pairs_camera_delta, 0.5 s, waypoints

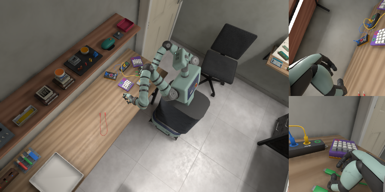R -69 -256 1847, -70 35 62, -5 -89 45, 10, tips 14 23 90, 14 56 92, 5 36 62. L -155 33 1427, -55 37 75, 58 81 2, 14, tips 14 -21 90, 14 -58 91, 5 -36 62. Base. Camera 1533, 12 -46 -88

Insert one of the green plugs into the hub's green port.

R: position x=-12 y=+4 z=+15 rotation rx=+0.0 ry=-0.3 rz=-0.5 grip=-1 thumb thumb_x=+0 thumb_y=+2 thumb_z=+0 index index_x=+0 index_y=-2 index_z=+0 middle middle_x=+0 middle_y=+0 middle_z=+0 | L: position x=+0 y=+0 z=+0 rotation rx=+0.0 ry=+0.0 rz=+0.0 grip=-1 thumb thumb_x=+0 thumb_y=+0 thumb_z=+0 index index_x=+0 index_y=+0 index_z=+0 middle middle_x=+0 middle_y=+0 middle_z=+0 | base forward=+0 left=+0 turn_left=+0.0
